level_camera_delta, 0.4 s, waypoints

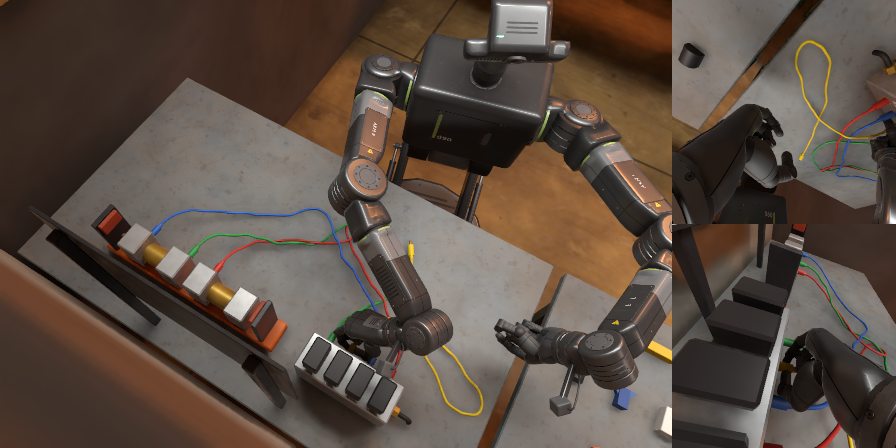R 55 1044 208, -20 94 -29, -77 3 64, 0, tips 13 36 105, 19 58 108, 7 45 62, -10 43 56, -22 42 51. L 332 941 234, -72 35 59, -34 -93 14, 14, tips 17 -26 107, 18 -68 108, 6 -43 74, -10 -41 66, -21 -39 60. Base. Camera 1943, 2 90 44, 100 -2 0

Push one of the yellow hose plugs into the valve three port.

R502500506499495501499t507522486i505476483m500500500r500501499l500500500 L499501498500500500500t500500500m500499499r500500500l500500500 B501500500
